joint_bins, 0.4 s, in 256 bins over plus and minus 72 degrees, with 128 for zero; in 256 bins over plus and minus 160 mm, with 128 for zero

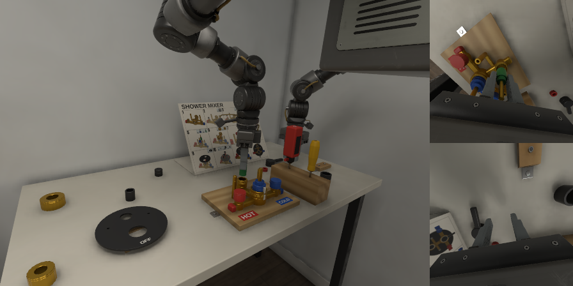R joints 79 17 -126 67 -50 4 41, 567 -227 57, 0 0 -100, -97 -26 0, 40. L joints 79 12 -113 99 -66 -15 50, 438 97 114, 0 0 -100, 81 -59 0, 22. Torso joints 916. Base. Camera -144 478 386, 87 -41 -29, -42 -91 4

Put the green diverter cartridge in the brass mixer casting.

128 128 128 128 128 128 128 93 126 128 127 125 130 127 125 46 128 128 128 128
